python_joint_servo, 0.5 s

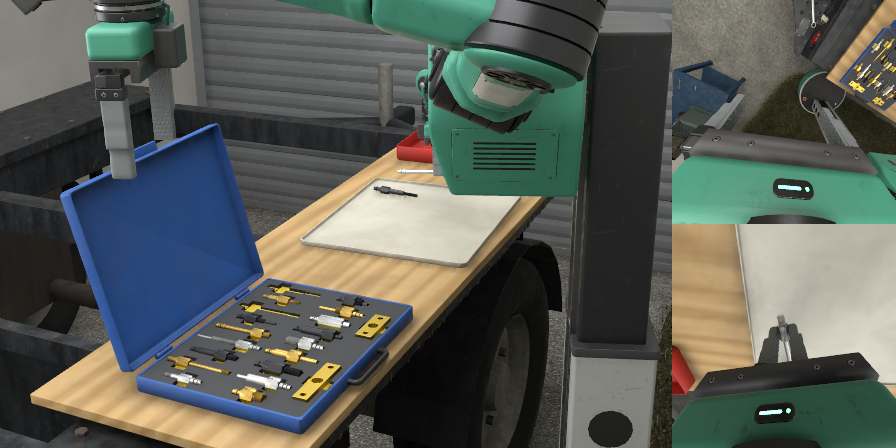R joints 55 102 -112 79 -65 39 -32, 182 -800 75, -3 0 -100, 7 100 0, 16. L joints 24 111 -7 107 114 -101 13, 388 558 551, 0 0 -100, 0 -100 0, 110. Torso joints 862. Base. Camera 64 1437 827, 15 -92 -37, -99 -15 -4
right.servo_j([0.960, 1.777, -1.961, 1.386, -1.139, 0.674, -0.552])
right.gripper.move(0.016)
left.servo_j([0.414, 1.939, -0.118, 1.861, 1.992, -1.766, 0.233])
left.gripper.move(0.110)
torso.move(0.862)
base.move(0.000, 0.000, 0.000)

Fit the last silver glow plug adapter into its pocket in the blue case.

right.servo_j([0.888, 1.793, -1.833, 1.646, -1.450, 0.656, -0.527])
right.gripper.move(0.000)
left.servo_j([0.416, 1.938, -0.119, 1.861, 1.992, -1.766, 0.232])
